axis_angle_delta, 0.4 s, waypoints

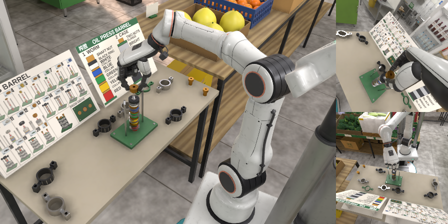R 537 -168 246, -1 0 -100, 95 32 -1, 15, tips 21 40 176, 23 90 178, 10 63 89, -14 61 80, -31 59 72. Base. Camera 73 635 959, 27 -69 -67, -91 -41 6

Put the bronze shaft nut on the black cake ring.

position: 0.2 0.0 0.0; rotation: 0.17 -0.98 -0.02 0.7; gripper: 0.0; thumb: 0.5 2.7 -0.8; index: 0.3 -2.5 -0.8; middle: 0.0 -0.1 0.0; ring: 0.0 0.0 0.0; little: 0.1 0.0 0.0
base: 0.0 0.0 0.0
